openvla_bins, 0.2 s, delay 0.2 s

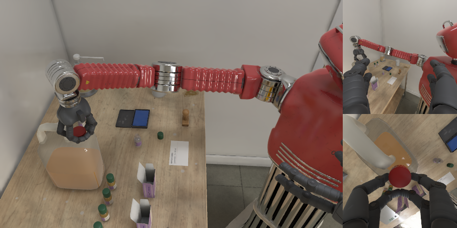R -287 68 939, -1 70 71, 71 -50 50, 39, tips 19 -27 146, 18 28 146, -18 5 139, -18 -5 139. L 284 95 582, -38 -60 71, 93 -28 26, 126, tips 18 74 147, 18 -74 147, -18 -74 147, -18 74 147. Camera 967, 0 -71 -70

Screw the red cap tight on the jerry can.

128 128 128 128 130 129 48 128 128 128 128 128 128 128 128 128 128 128 128 128 128 128 128 128 128 255 128 128 128 128 128 128 128 128 128 128 128 128
